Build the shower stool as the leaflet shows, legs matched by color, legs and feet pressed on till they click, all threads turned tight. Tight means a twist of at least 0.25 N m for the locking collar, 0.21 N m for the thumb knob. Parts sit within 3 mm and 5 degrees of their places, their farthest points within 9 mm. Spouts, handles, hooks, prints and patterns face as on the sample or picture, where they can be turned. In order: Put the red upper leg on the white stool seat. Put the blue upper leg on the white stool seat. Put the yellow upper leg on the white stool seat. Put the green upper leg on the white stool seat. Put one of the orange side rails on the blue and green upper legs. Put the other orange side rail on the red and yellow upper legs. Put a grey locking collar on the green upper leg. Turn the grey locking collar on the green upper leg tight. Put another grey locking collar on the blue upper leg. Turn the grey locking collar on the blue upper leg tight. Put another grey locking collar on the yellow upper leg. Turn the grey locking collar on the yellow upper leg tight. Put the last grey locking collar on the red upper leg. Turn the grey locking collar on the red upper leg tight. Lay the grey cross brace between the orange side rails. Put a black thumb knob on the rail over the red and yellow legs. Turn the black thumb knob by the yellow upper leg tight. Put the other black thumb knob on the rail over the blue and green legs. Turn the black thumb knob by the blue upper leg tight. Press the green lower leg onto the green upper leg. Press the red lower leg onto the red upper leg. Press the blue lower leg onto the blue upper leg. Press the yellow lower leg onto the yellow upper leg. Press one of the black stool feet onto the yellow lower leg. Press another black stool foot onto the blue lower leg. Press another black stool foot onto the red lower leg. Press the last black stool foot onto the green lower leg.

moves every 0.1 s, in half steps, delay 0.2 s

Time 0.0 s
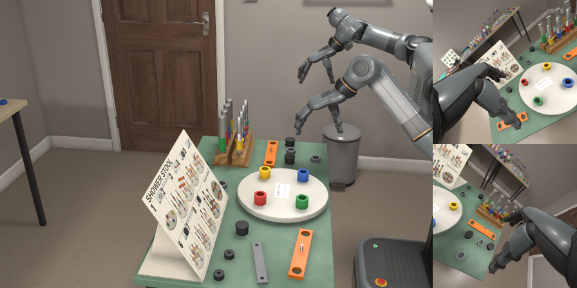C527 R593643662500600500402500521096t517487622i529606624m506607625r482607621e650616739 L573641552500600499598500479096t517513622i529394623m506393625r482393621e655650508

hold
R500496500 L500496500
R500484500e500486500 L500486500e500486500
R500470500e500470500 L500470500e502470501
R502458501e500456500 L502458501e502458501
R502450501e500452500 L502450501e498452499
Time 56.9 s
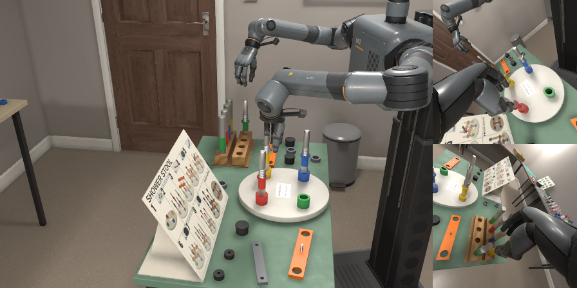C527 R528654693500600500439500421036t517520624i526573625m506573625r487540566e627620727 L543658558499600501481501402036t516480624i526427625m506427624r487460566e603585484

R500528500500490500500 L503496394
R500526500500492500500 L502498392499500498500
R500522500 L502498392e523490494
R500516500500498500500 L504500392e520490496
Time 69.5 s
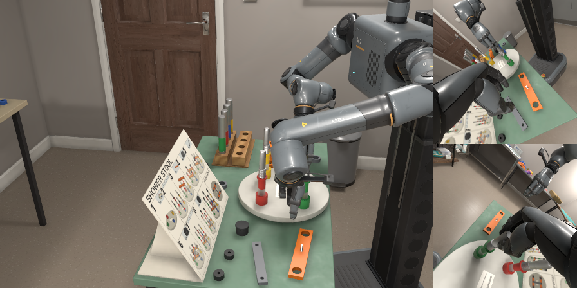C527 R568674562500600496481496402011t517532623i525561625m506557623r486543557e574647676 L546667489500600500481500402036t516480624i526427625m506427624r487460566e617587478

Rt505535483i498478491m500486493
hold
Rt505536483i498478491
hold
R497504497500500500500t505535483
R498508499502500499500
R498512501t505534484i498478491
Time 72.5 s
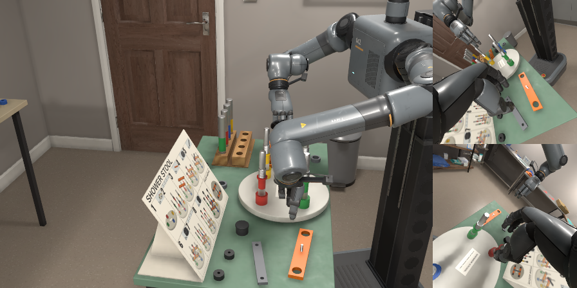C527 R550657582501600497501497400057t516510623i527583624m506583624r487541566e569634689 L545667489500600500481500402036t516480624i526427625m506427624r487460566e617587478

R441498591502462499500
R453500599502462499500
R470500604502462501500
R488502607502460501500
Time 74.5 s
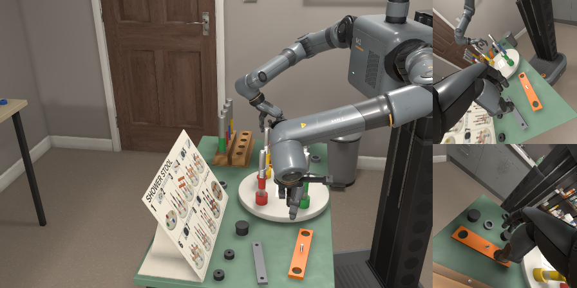C527 R553699664501600500598499479057t516510623i527583624m506583624r487541566e593625718 L545667489500600500481500402036t516480624i526427625m506427624r487460566e617587478

R500522500
hold
R501498498502500501500
hold
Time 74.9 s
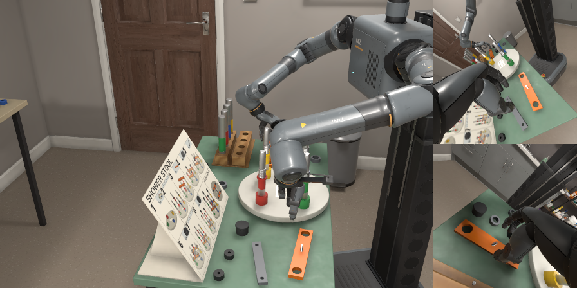C527 R553707665500600500598500481057t516510623i527583624m506583624r487541566e593629715 L545667489500600500481500402036t516480624i526427625m506427624r487460566e617587478

R500500500
R500506500
R498520501497500497500
R496536501497500495500
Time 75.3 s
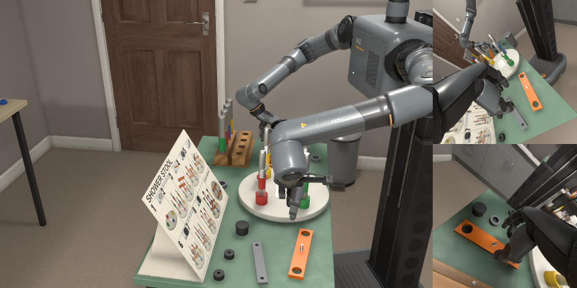C527 R553707665500600501598500481057t516510623i527583624m506583624r487541566e593629715 L545667489500600500481500402036t516480624i526427625m506427624r487460566e617587478

R498542501
R498542499
R500538500
R500532500
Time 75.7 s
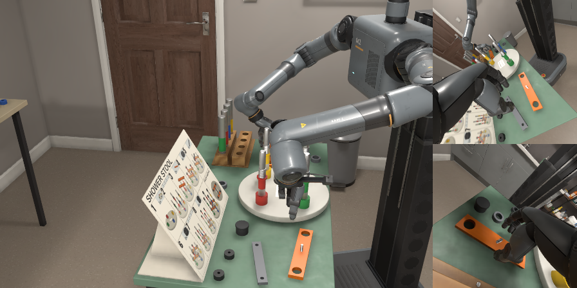C527 R552715665502600500598498481057t516510623i527583624m506583624r487541566e592633713 L545667489500600500481500402036t516480624i526427625m506427624r487460566e617587478

R500526500
R500520500
R500510500
hold
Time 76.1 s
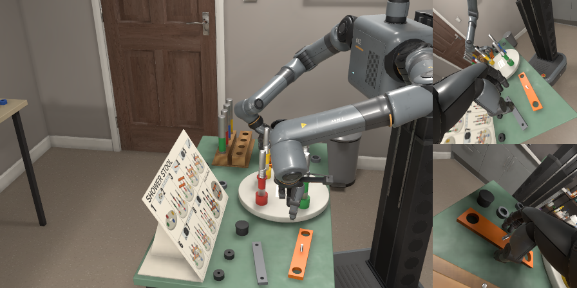C527 R552721665502600500598498481057t516510623i527583624m506583624r487541566e592636710 L545667489500600500481500402036t516480624i526427625m506427624r487460566e617587478

hold
hold
Rt500506500i500496500m500496500
Rt500511500i499490500m500491500
Rt500513500i499488500m500488500
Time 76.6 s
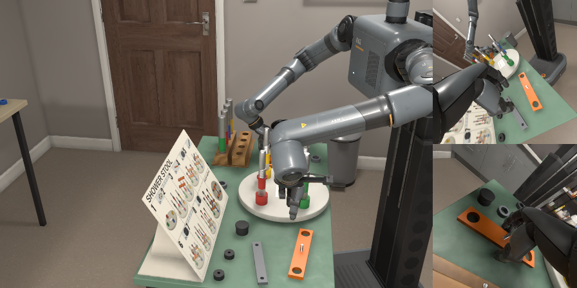C527 R552722665501600500598499481057t517510623i527583624m506583624r487541566e592636710 L545667489500600500481500402036t516480624i526427625m506427624r487460566e617587478

Rt501503500i500500501m500500501
Rt501510499i500498499m500498499r500500499
Rt502519497i500493499m500494498r500500497
Rt503528493i499487497m500487496
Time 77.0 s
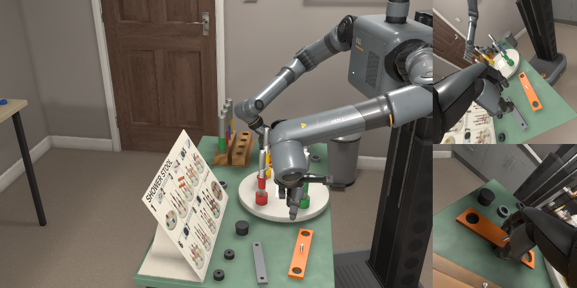C527 R552722665501600500598499481042t516517623i526575625m506576625r487541566e592636710 L545667489500600500481500402036t516480624i526427625m506427624r487460566e617587478

Rt502525494r500500497
Rt502525493i499486497m500488496r500500497
Rm500488497
Rr500500497
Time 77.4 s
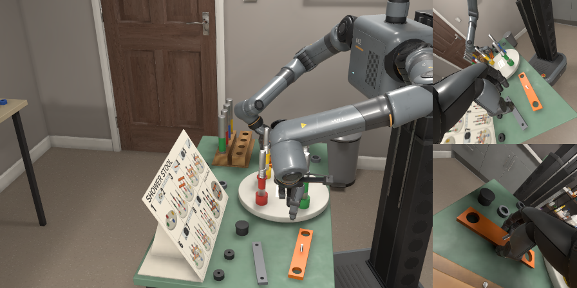C527 R552722665501600500598499481036t516521623i526574624m506574624r487541563e592636710 L545667489500600500481500402036t516480624i526427625m506427624r487460566e617587478

hold
Rr500501497
R502496499
R502476499
R500448500r500501499
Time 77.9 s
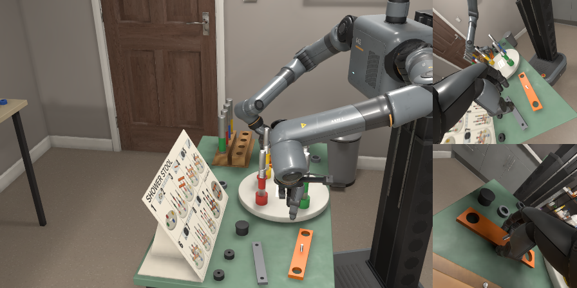C527 R552722665501600500598499481036t516521623i526573624m506574624r487541559e592636710 L545667489500600500481500402036t516480624i526427625m506427624r487460566e617587478

R501424498
R502408492
R503400484
R505400476
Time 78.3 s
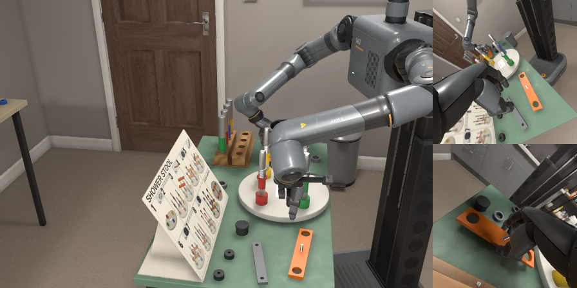C527 R552712664502600500598498481036t516521623i526573624m506574624r486542557e592632713 L545667489500600500481500402036t516480624i526427625m506427624r487460566e617587478

R507404464e486462512
R508410452e473456506
R512418441498500499500e471466499
R515422431
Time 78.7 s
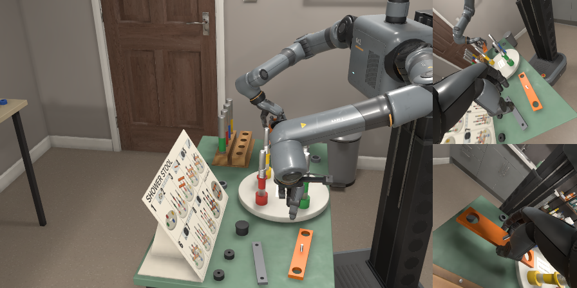C527 R553690659501600500598499481036t516521623i526573624m506574624r486543557e591624717 L545667489500600500481500402036t516480624i526427625m506427624r487460566e617587478

R517430424t504525493e460486481
R518438420e453486475
R517446415e452502465
R519452412e451512456
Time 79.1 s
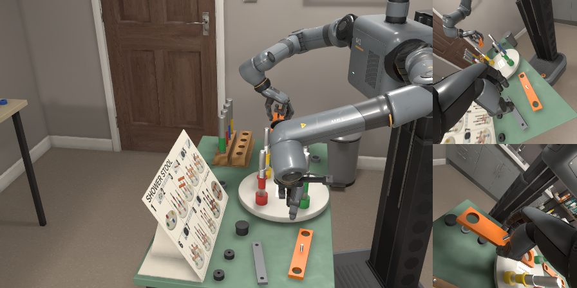C527 R557673645501600499598499482036t516521623i526573624m506574624r486543557e584618715 L545667489500600500481500402036t516480624i526427625m506427624r487460566e617587478

R521454410
R522454408
R520454408
R520454408
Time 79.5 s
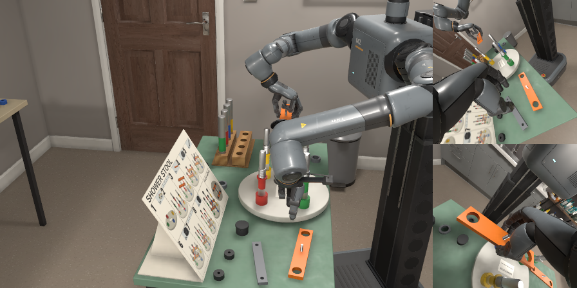C527 R561662626501600500598498482036t517521623i526574624m506574624r486542557e573620706 L545667489500600500481500402036t516480624i526427625m506427624r487460566e617587478

R520458408
R522464406
R523476403499500502500
R522494408
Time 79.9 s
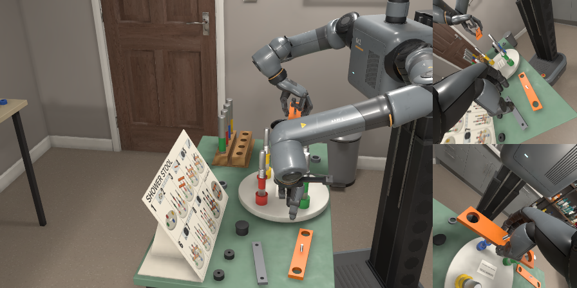C527 R565653606502600500598498482036t517521623i526574624m506574624r486542557e562622690 L545667489500600500481500402036t516480624i526427625m506427624r487460566e617587478

R516524427
R511546451
R507550477
R502540494
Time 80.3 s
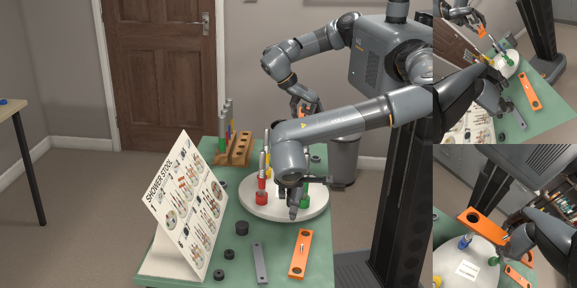C527 R570652587501600501598499482036t517521623i526574624m506574624r486543557e555623673 L545667489500600500481500402036t516480624i526427625m506427624r487460566e617587478

R499520502
R499506502
hold
hold
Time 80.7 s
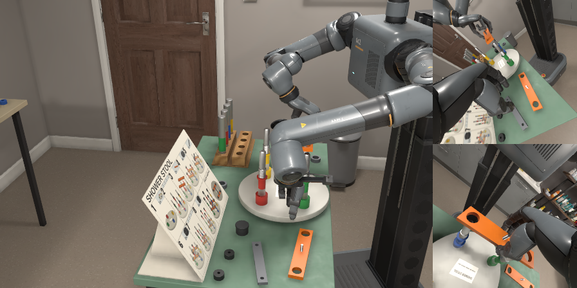C527 R571660584501600500598499482036t517521623i526574624m506574624r486543557e556627670 L545667489500600500481500402036t516480624i526427625m506427624r487460566e617587478

R504508501498498499500
R508520502497496497500
R508532502
R502540501
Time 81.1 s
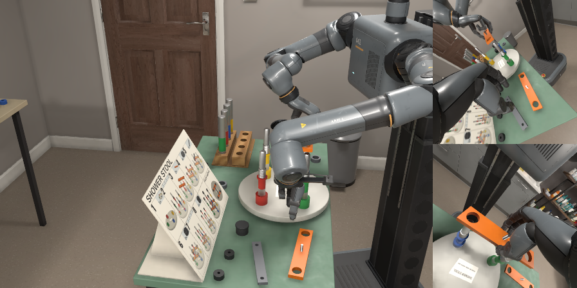C527 R571661583501600499598499482036t517521623i526574624m506574624r486543557e557627671 L545667489500600500481500402036t516480624i526427625m506427624r487460566e617587478

R501546498
R501548498
R502548501
R502548501
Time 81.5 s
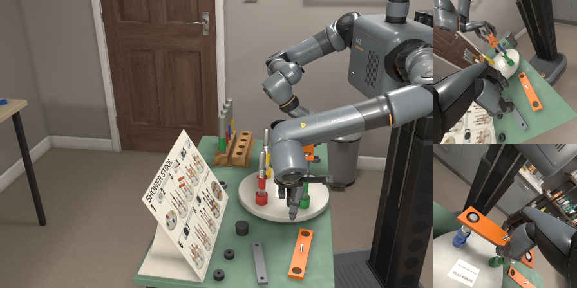C527 R572669583502600498599498483036t517521623i526574624m506574624r486543557e559630671 L545667489500600500481500402036t516480624i526427625m506427624r487460566e617587478

R500548500
R500546500
R500542500
R500532500
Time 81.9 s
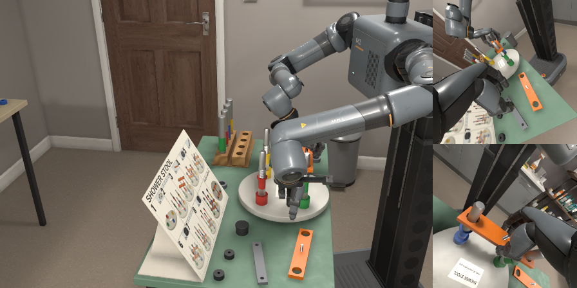C527 R572680583502600498599498484036t517521623i526574624m506574624r486543557e561634671 L545667489500600500481500402036t516480624i526427625m506427624r487460566e617587478

R502524501
R500518500
R500510500
hold
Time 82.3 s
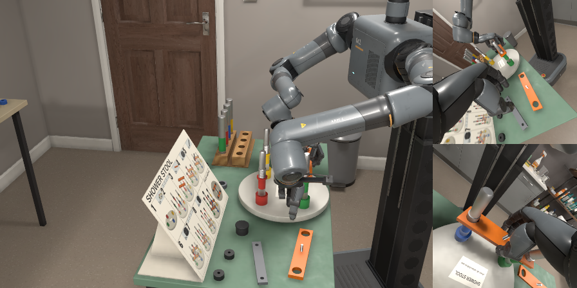C527 R572688583502600498599497484036t517521623i526574624m506574624r486543557e563637671 L545667489500600500481500402036t516480624i526427625m506427624r487460566e617587478

hold
Rt501513498i500493499m500494498 Lt500505500i501495500m500494500
Rt500501500i500499500m500499500 Lt500510500i501490500m500489500
R500500500t500499500i500501500m500501500
Rt500499500i500502500m500502500
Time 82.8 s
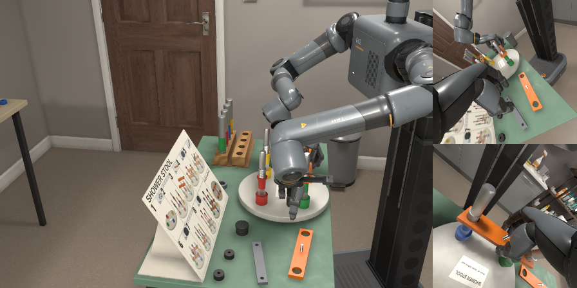C527 R572689583502600498599498484036t517521623i526574624m506574624r486543557e563637671 L545667489500600500481500402039t516481624i526426625m506426625r487460566e617587478

R499498502t500499500i500502500m500502500
R500494500t500498500i500502500m500503500 L501500502
R502478501t500493500i500505500m500505500r500499504 L507500511500506500500
R502458501t500495500m500503500r500499505 L513502519500516500500
